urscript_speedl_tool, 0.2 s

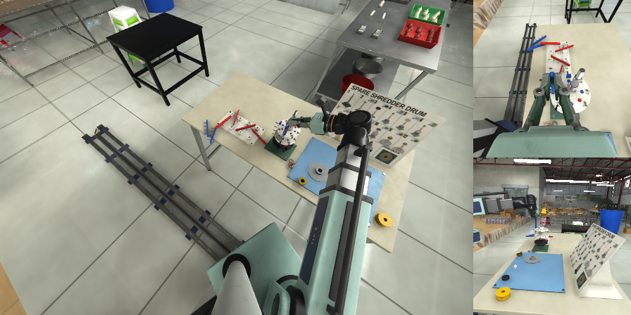R 242 517 466, -70 50 50, 58 0 81, 7. Base. Camera 783, 0 87 49, 100 0 0

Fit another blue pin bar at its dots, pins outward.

speedl(in_tool([-0.072, -0.004, 0.039, 0.00, 0.00, 0.00]), a=5)
rq_move(255)
set_base([0.000, 0.000, 0.00])
